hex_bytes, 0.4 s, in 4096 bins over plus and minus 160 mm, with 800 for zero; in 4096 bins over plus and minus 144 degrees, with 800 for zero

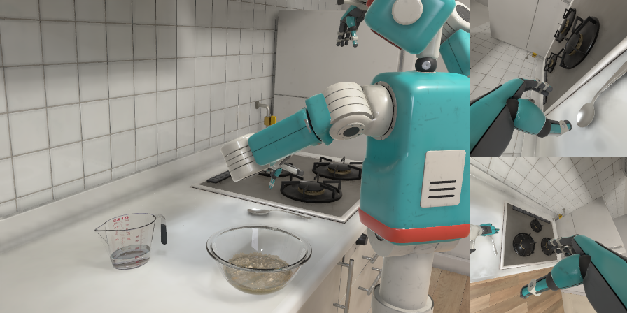R 262 19 1118, 0 100 0, -24 0 97, 63, tips 10 -8 81, 14 69 82, 3 70 83, -8 70 80, -19 69 68. L 114 389 1209, -16 93 32, -21 29 -94, 47, tips 10 -2 82, 16 -59 83, 5 -60 82, -7 -27 43, -14 -26 39. Camera 504, 1 26 97, 100 -3 0

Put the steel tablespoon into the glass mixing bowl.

7FE7FD7FF800800800000800800800800800800800800800800800800800800800AC772E7237A788C7DD423800800800800800800800800800800800800800800800
